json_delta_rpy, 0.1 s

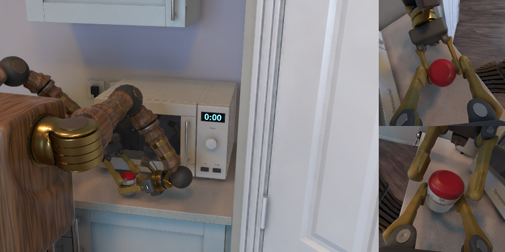R 441 -175 33, 12 93 -35, 99 -12 1, 57. L 438 -174 73, -17 -70 -70, -97 24 -1, 74. Camera -713 -707 682, 91 25 -32, 28 -96 2

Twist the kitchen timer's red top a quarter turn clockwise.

{"right": {"grip": 0.47}, "left": {"grip": 0.79}}
